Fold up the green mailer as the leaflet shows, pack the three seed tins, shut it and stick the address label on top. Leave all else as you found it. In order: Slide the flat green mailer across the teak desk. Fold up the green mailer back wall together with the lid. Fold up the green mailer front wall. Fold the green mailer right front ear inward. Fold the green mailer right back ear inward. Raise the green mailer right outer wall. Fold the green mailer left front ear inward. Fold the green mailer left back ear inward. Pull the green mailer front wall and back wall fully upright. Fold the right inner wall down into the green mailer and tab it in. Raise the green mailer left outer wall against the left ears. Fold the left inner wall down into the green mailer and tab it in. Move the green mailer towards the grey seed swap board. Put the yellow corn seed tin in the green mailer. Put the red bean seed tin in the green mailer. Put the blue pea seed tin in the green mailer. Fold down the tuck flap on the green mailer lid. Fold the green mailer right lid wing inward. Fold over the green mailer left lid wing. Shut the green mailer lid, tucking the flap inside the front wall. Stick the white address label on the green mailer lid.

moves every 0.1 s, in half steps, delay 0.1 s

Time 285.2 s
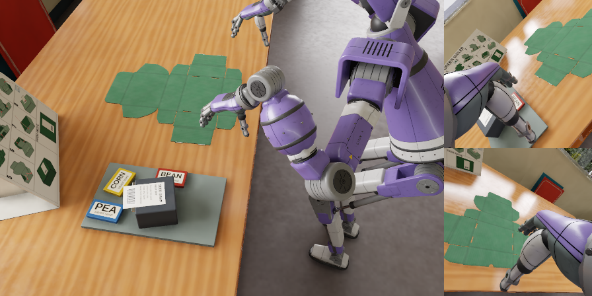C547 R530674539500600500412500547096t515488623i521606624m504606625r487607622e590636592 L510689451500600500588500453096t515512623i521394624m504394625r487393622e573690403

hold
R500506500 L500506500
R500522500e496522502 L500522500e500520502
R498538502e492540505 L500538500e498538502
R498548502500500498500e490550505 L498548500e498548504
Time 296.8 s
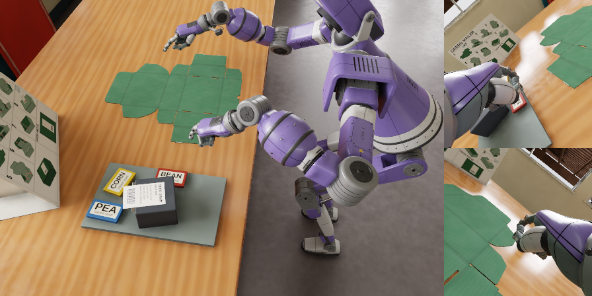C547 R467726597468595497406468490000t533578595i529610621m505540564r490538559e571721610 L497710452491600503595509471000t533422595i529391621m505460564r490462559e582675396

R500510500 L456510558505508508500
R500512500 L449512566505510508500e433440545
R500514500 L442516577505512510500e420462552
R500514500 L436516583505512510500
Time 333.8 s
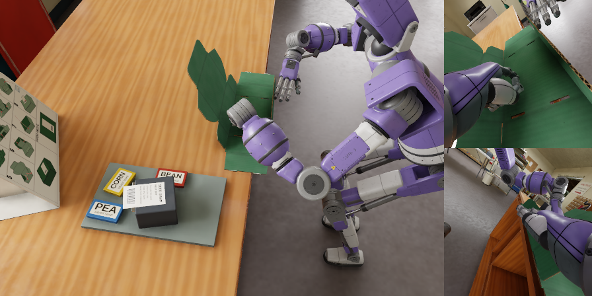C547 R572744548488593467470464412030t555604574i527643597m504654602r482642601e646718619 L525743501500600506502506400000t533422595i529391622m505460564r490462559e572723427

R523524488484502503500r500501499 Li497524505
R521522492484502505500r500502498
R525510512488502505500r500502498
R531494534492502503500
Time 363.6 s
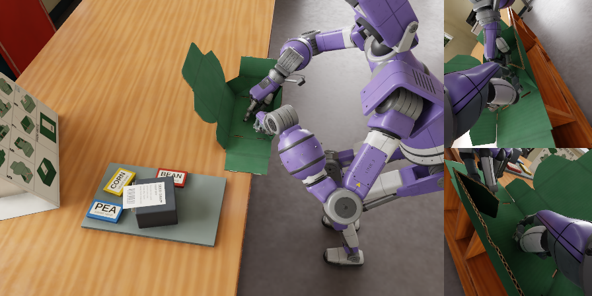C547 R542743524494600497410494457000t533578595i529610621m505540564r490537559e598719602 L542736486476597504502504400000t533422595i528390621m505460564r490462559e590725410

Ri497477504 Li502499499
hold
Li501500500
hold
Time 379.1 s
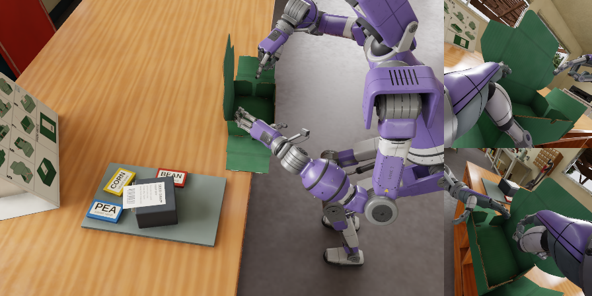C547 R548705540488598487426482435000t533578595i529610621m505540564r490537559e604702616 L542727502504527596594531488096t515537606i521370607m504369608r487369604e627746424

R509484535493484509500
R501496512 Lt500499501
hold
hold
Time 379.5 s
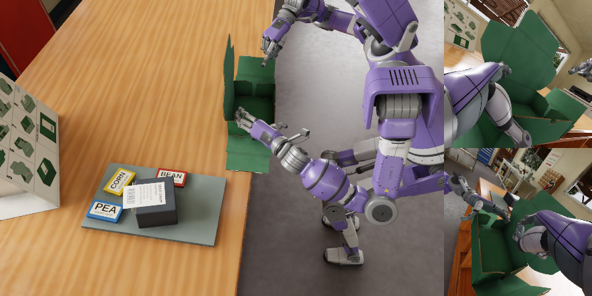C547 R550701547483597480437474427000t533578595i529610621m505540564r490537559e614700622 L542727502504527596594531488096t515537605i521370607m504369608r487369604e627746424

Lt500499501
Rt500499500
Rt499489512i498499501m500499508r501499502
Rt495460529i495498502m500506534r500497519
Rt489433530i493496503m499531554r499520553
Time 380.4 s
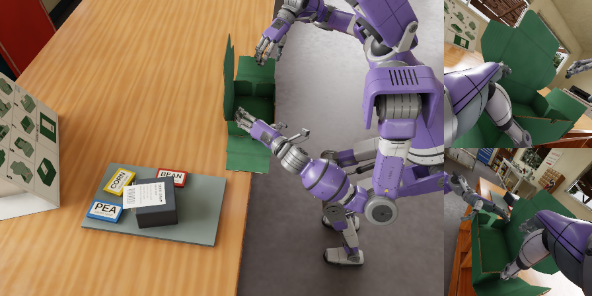C547 R550701547483597480437474427096t516492624i522606624m504602626r488600623e614700622 L542727502504527596594531488096t515536606i521370607m504369608r487369604e627746424

Rr500506499
hold
R506504522494496504500t500509501i500495501m500494500r500494500
R515508563483488511500t500511501i500489501m500488500r500488500
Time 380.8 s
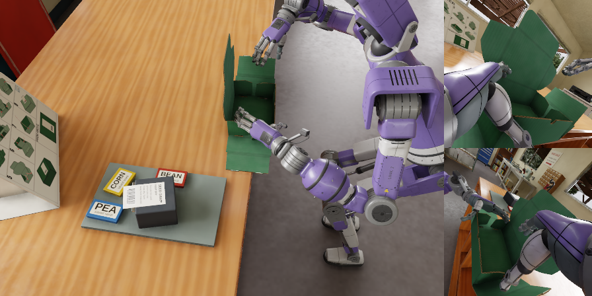C547 R551701549482596478438472427096t515490624i521604625m504605625r488604622e617700623 L542727502504527596594531488096t515536606i521370607m504369608r487369605e627746424

R521510587479486514500t500512501i500486501m500488500r500489500e628470540
R519508583479486514500t500512500i500488500m500488500r500489500e611462527
R514508573481488514500t500505500i500499500m500499500r500495500e577496506
R514516581479488514500t500501500i499500500m500499500r500500499e553548486
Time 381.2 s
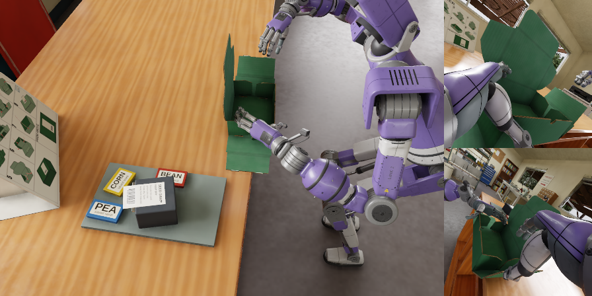C547 R554702564476590464449456426070t515504624i521589626m504590625r488590622e637696629 L542727502504527596594531488096t515536606i521370607m504369608r487369605e627746424

R519528591479486514500t500503500i500496500m500495500r500497500
R516552571485488511500i500496500m500495500r500496500 Lr496501501
R509580539490492505500i500496500m500495500 Lt501499500
R503596516t500511500i500495500m500497500r500498500
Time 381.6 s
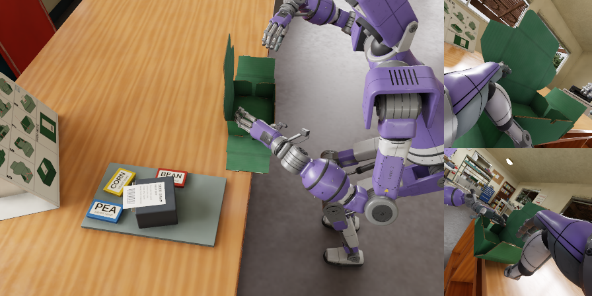C547 R558712580471581449460441430064t515508624i521587626m504587625r488587622e647713622 L542727502504527596594531488096t515536606i521370607m504369608r488369605e627746424

R500598500t500501500i500500499m500499500
R495560482502496498500i500501500e499518488 Lt500500501
R487516467502492498500i500501500 L498504500502500496500
R481486461504490500500
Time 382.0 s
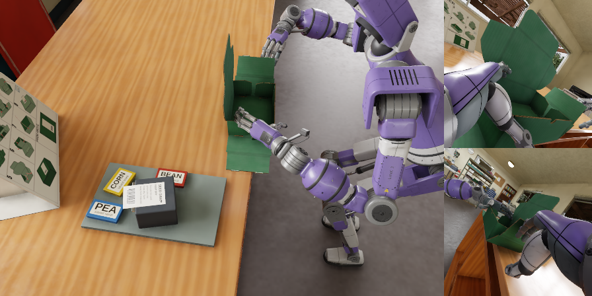C547 R557725577473581448462441428061t515509624i521586625m504585625r488586622e647718618 L542727502504527596594531488096t515536606i521370607m504369608r488369605e627746424

R479472462504488500500t500499500
R477470462502486500500 Lr495502501
R473476460500486500500
R471486458498486500500 Lt499500500
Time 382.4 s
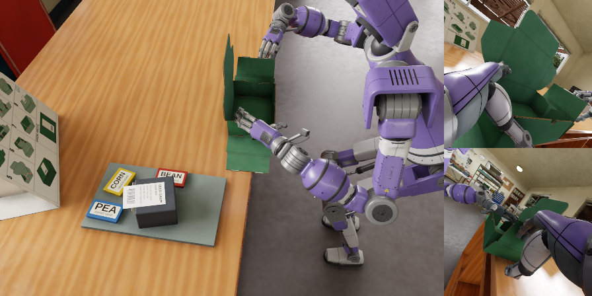C547 R552720568479582447470443424062t515509624i521585625m504585625r488586622e635717619 L542727502504527596594531488096t516536607i521370607m504369608r488369604e627746424

R470496456500486500500
R470502454500484500500
R470504454500484500500 Lt500500499
R472510454500484500500i500501500
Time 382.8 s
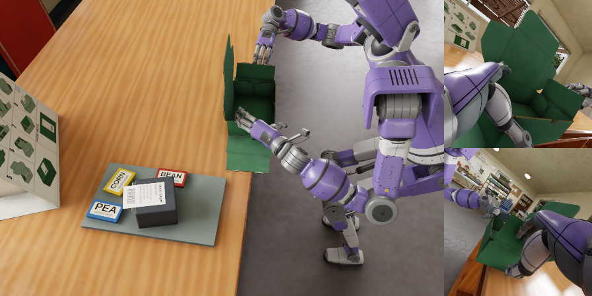C547 R546720560485582445478443421062t515509624i521585625m504585625r488586622e625719616 L542727502504527596594531488096t515536607i521370607m504369608r487369604e627746424

R474514454500484500500
R476518454500484500500
R482522455500486500500 Lr496501501
R489516469500492500500i500502500 Lt500499501
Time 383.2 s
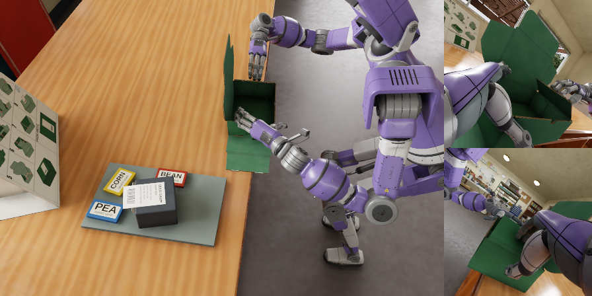C547 R541723549492582443489442419061t515509624i521585625m504584625r488586622e611722608 L542727502504527596594531488096t515537605i521370607m504369608r487369604e627746424

R497508486
hold
Ri500499500
Rt500501500i500498500m500499500r500498500
R496504494510500499500t500505500i500495500m500495500r500495500
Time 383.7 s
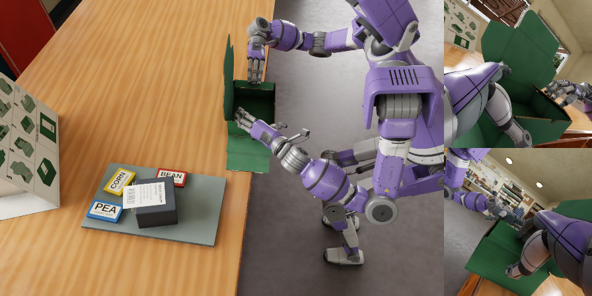C547 R541724547493582443490442419062t515509624i521585625m504585625r488586622e611723607 L542727502504527596594531488096t515536606i521370607m504369608r487369604e627746424

R493508489520498498500i500495500r500495500
R495512484524498498500t500505500i500495500m500495500r500495500
R497514484524500498500t500504500i500495500m500495500r500495500 Lt499499501
R497518488526502496500t500504500i500495500m500496500r500495500
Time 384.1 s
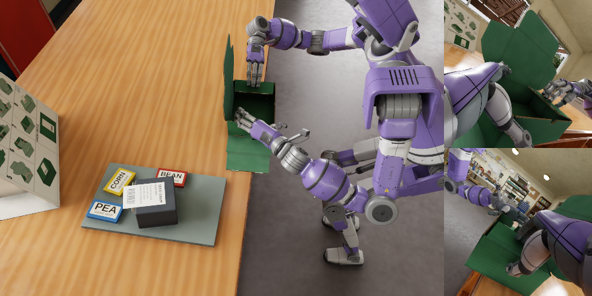C547 R540726545494588453490452413052t515513624i521580625m504580625r488581622e608720607 L542727502504527596594531488096t515536606i521370607m504369608r487369604e627746424

R497520492526500496500t500504500i500495500m500501501r500495500e484482505
R500522496524500498500t500499500i500495500r500495500
R500522498524500498500t500507499i500497500m500498500
R500520498526500496500
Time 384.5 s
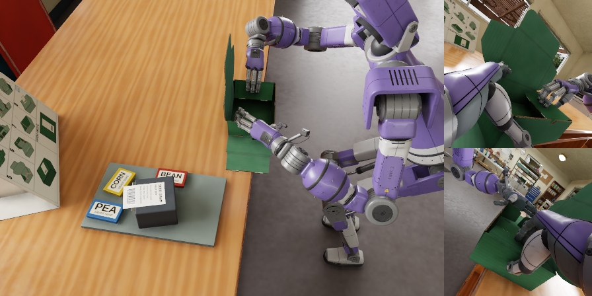C547 R540730544496595470489469405046t515516625i521575625m504579626r488574622e604717608 L542727502504527596594531488096t515536606i521370607m504369608r487369604e627746424

R500518498526500496500t500507499i500497499m500496499r500497500
R500516500526500498500i500496500m500497500r500497500 Lt501500500
R498516500524500498500i500496500m500497500r500497500
R500516500524500496500t500504500i500496500r500498500
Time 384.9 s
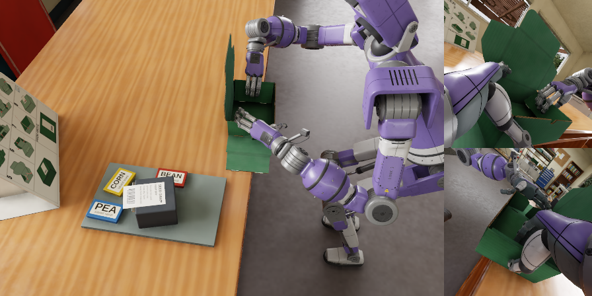C547 R540733545498599488488488401037t515521624i521571625m504575625r488570622e600714607 L542727502504527596594530488096t515536606i521370607m504369608r487369604e627746424

R500514500524500496500t500504500m500498500r500498500
R500514500524500498500t500504500i500496500m500498500r500497500
R500514498524500498500t500504500m500497500
R498512498518500499500t501505499i500495499m500497500r500497500
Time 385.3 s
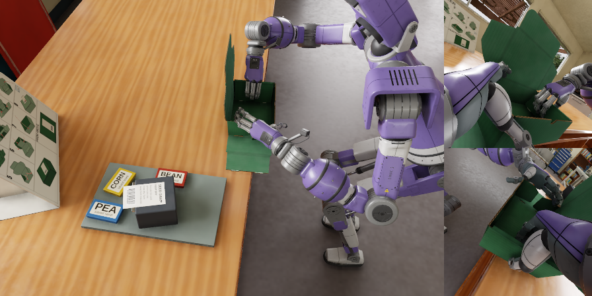C547 R540736545501600506488506401030t515525624i521568625m504572625r488568622e596712605 L542727502504527596594531488096t515536606i521370607m504369608r487369604e627746424

R498512500t501507499i500495499m500496500r500497500
R498510502498500500500t501508498i500495499 Lt500501500
R500506504492500501500t500510498i500495499m500497499
R500506506490500501500t500511498i499494499m500497499r500498499
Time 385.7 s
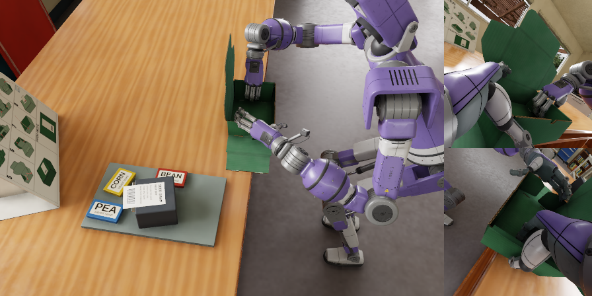C547 R540737546501599513488513402025t516526624i521565624m504568625r488565622e594711604 L542727502504527596594531488096t515536606i521370607m504369608r487369604e627746424

R501508508490500501500t501512497 Lt499500500
R499508508490500501500t501512497i500492498m500497499r500497499 Lr497501501
R499508508490500501500t501513497i500491498m500496499
R499508508488500501500t501513497i500490497 Lt499499499
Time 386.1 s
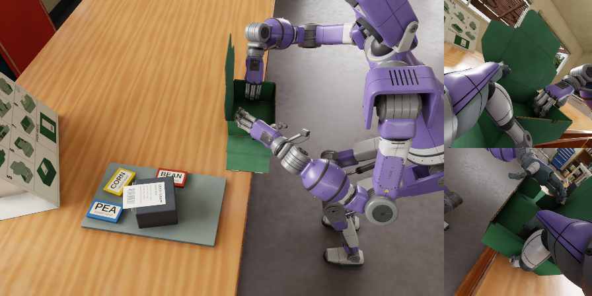C547 R540737546500600505488505401022t515529623i521565625m504566624r488565621e598712606 L542727502504527596594531488096t514537606i521370607m504369608r488369605e627746424

R499510510488500499500t501514497i499489497
R499510510490500501500t501514496i499488496m500495498r500496499
R501510510490500501500t501515495i499486496m500494498
R501510510490500501500
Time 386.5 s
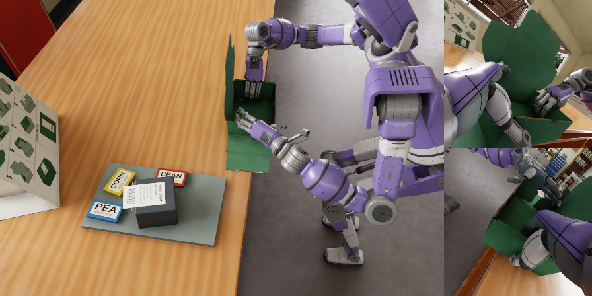C547 R540738547499600497489497401019t515532623i521565625m504566624r487565622e600714607 L542727502504527596595530488096t514536605i521370607m504369608r488369604e627746424

R499510510490502501500t502515495i500485495m500493498r501495498 Lt501500500
R499510508
Rt502515496i500485495m501493498r501495498 Lr496501500
Rt502515495i499485495 Lt501501499
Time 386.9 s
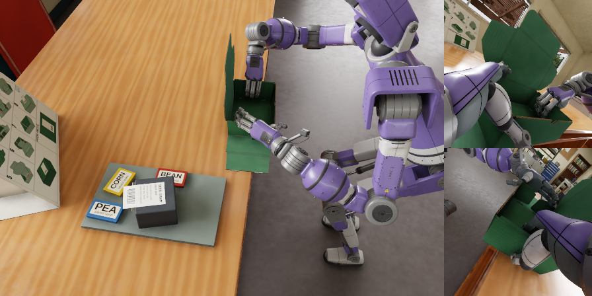C547 R540738548498600492488492401013t515535621i521562624m504563624r488563621e602715608 L542727502504527596595530488096t514536605i521370607m504369608r488369604e627746424

Rt502516495i499485495m500494498
Rt502517494i499485495m500494498r500497499 Lr496501501
Rt502517494r500497500
R500506498506500498500t502518493i500486495m500496499r500500501
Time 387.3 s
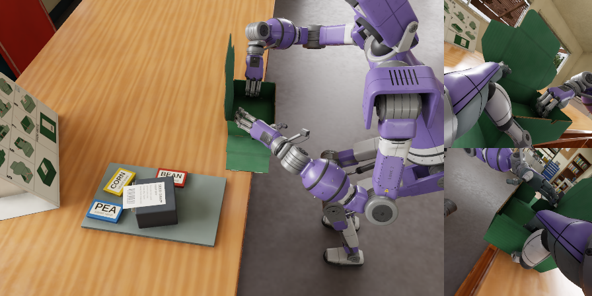C547 R540738549499600492488492401005t515539621i520558623m504559623r488560619e602715608 L542727502504527596595530488096t515537605i521370607m504369608r487369604e627746424

R500504498512500497500t502519492i500485494m500495498
R500506498510498499500t502521492i499483494m500494498r500498500 Lr496502502
R500506498t502522491i498483493m500493498
R500506500494500500500t503524489i499481492m500492497
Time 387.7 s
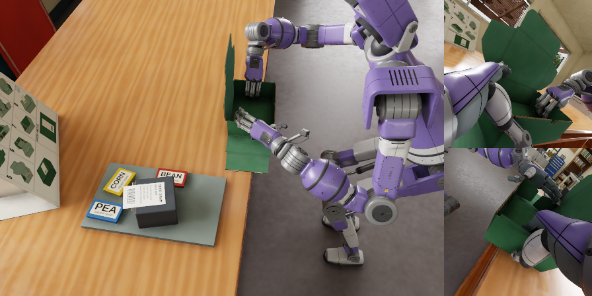C547 R540738549499600498488498401004t515539622i521557624m504558623r488559620e600714608 L542727502504527596594530488096t515537605i521370607m504369608r487369604e627746424

R498506502488500501500t503526488i500480491m501491496r500498499
R500506504484500501500 Lr497502502
R502506504484500499500
R500506502488500501500
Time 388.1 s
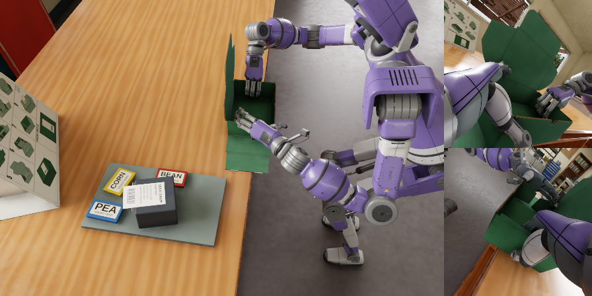C547 R540738549498599490488490401003t516539622i522557624m505558624r488559620e603715608 L542727502504527596594530488096t515537605i521370607m504369608r487369605e627746424

hold
hold
R500500500
Lt500501499
hold
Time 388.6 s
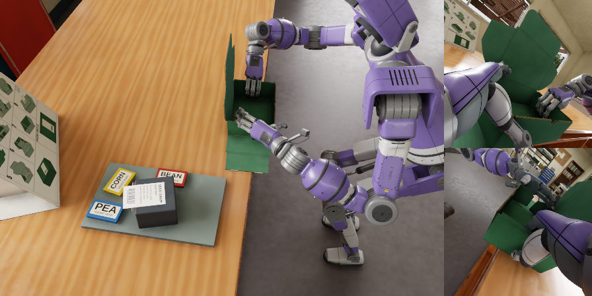C547 R540738549498599486488486402003t516539622i522557624m505558624r488559620e604716609 L542727502504527596594530488096t515537605i521370607m504369608r488369605e627746424

Ri498479490m500490495r500497499
Rt502522490i498482492m500491496 Lr496501501
R498502500t501509497i500492498m500496499r500499500
Rt501500500i502500500m501500500r500501500
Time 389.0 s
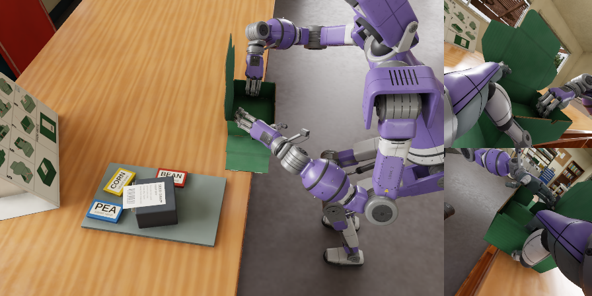C547 R540738549498599486488486402004t515539622i521557625m504558624r488559620e604716609 L542727502504527596594530488096t515537605i521370607m504369608r488369605e627746424

Rt500499500i500501500m500501500r500501500
Rt500499499i501502499m500502499r500502500
Rt500498500i500502500m500502500r500503500
Rt500495500i500504500m500505500r500505500 Lr496502500
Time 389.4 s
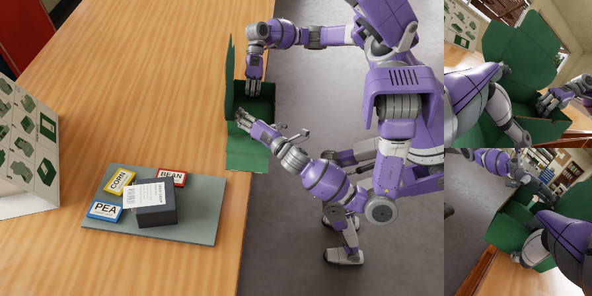C547 R540738549498599486488486402009t516536622i522560625m505561624r488562621e604716609 L542727502504527596594530488096t515537605i521370607m504369608r488369605e627746424

Rt500492501i499505500m500505500
Rt500493502m499504501r500503501
hold
Ri500501501
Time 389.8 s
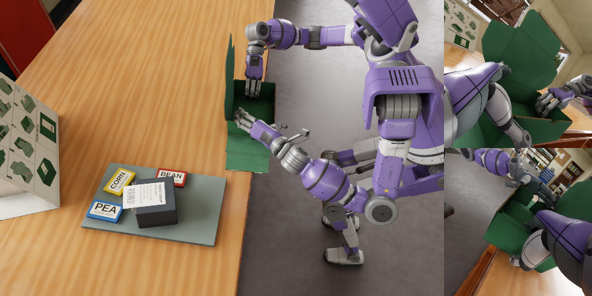C547 R540738549498599486488486402023t515528624i521566625m504566625r488566622e604716609 L542727502504527596595530488096t515537605i521370607m504369608r487370604e627746424

Rt500499500
Lr496501502
hold
R500500500502500500500
R498498498509500509500r500501500
R496496496516502523500
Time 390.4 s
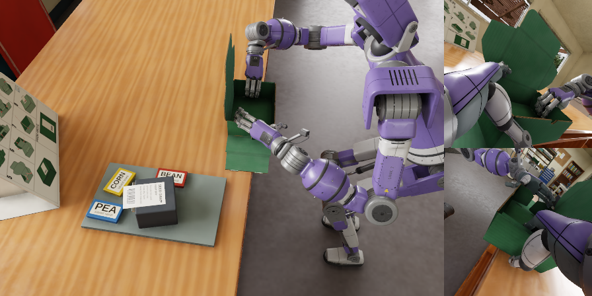C547 R540738549497599488488487402024t515527624i521566626m504566625r488566622e604715609 L542727502504527596595530488096t515537605i521370607m504369608r487369604e627746424

R496492494520504528500 Lt501501499
R494492494520504530500
R492494497515502533500
R494498498509500535500
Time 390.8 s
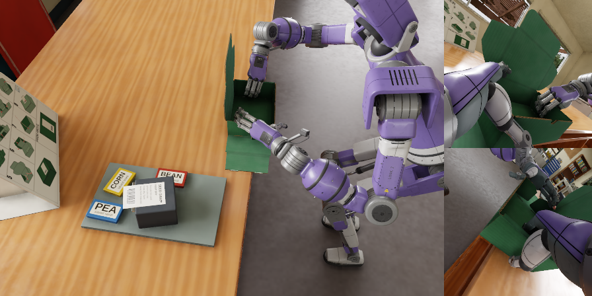C547 R538737548478598501488498401024t515527624i521566626m504566625r488567622e606715610 L542727502504527596594530488096t515537605i521370607m504369608r487369604e627746424

R494498500505500538500
R492498503503500536500 Lt500501499
R492500501503500536500
R492502501505500538500
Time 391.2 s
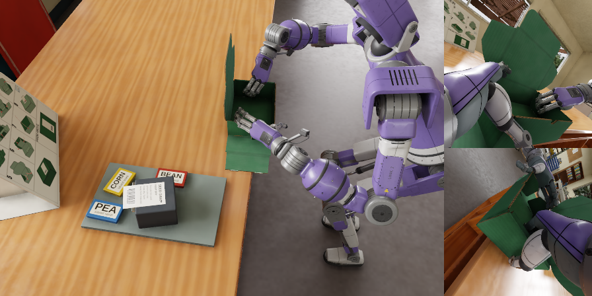C547 R536736549453588506487500401024t515527624i521566626m504566625r488567622e613716613 L542727502504527596594530488096t515537605i521370607m504369608r487369604e627746424

R494502500505500538500
R492502501503500536500 Lt499500499
R494506500502498524500
R498512502 Lr497502501
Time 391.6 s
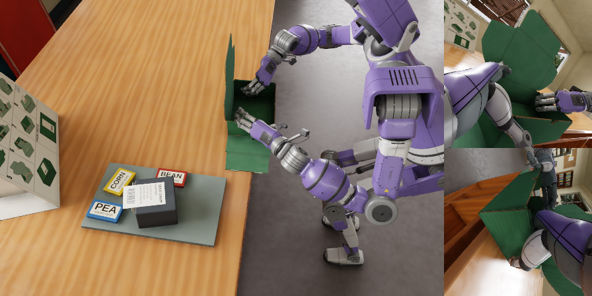C547 R533735549430571509487500401024t515527624i521566626m504566625r488567622e621719615 L542727502504527596594530488096t515537605i521370607m504369608r487369604e627746424

R500514500500500502500
R500514500 Lt501501499
R500512500 Lr497501501
R498516500
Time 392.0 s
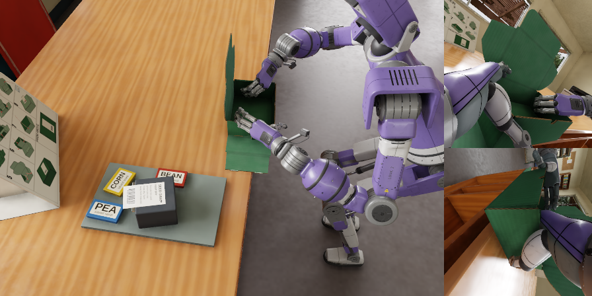C547 R533737549428568509488500401024t515527624i521566626m504566625r488567622e623720615 L542727502504527596595530488096t514537605i521370607m504369608r487370604e627746424

R498518500 Lt501501499
R498520502 Lt501500501
R498520502
Lt500499501r497500501
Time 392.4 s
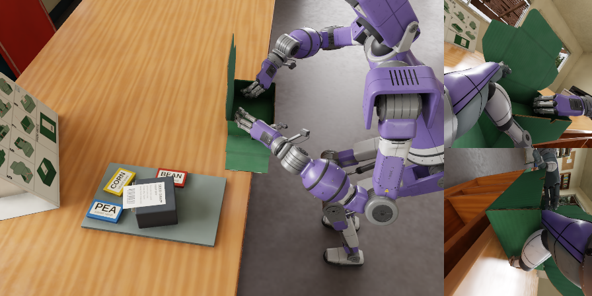C547 R533738548429570508488499401024t515527624i521566626m504566625r488567622e623720615 L542727502504527596595530488096t515537605i521370607m504369608r487370605e627746424

hold
hold
hold
R496516504508498505500t500503501i500494500m500496500r500495500 L500496500r497501500
R496516504514496505500m500495500 L500488498
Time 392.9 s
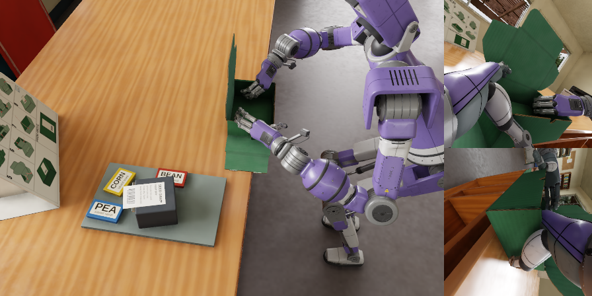C547 R533738548429570509488500401023t515528624i521566626m504566625r488567622e622720615 L542727502504527596595530488096t515536606i521370607m504369608r487369605e627746424

R498516504514496503500t500504500i500493499m500495500r500495500 L500484496
R498516504514496503500t500506500i500493500m500495500r500495500 L501484492
R496514502516496503500t499506500m500495500r500495500 L502482474500508500500r502499500
R494514502516496503500t499505500i499500500m500495500r500495500 L502480454500516500500r503499499
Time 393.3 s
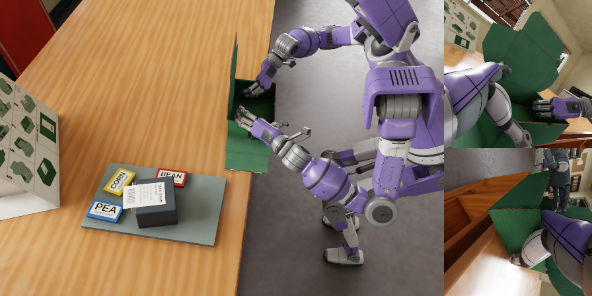C547 R534738549429570512491509401012t516532625i521558626m504560625r488561622e620719614 L542724501504526596595529488096t515536606i521370607m504369608r485370605e627746423

R494514504516494503500t500502500m500495500r500495500 L501476438500522498500
R496512504516494501500t500501499i500500499m500495500r500495500 L503476432500524498500r501500500
R496512502514496501500t500508497i500493498m500498499r500494500 L505476431500524500500
R496512504514496503500t502523492i499485495m501495497 L503476436500522500500
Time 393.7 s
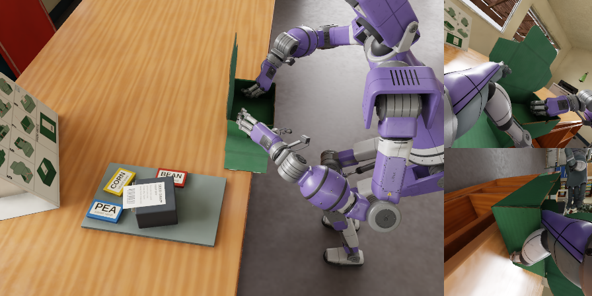C547 R533739549430569517496520402007t516534625i521558626m504554626r487554622e615718613 L544718486520527594592529472096t515536606i521370607m504369608r487369604e621739412

R498510504510498503500t503535484i499479491m501492495 L501486460500514500500
Rt504537480i499477489m501491494 L501496488
Rt504536481i501476489m501490495r501494497
hold
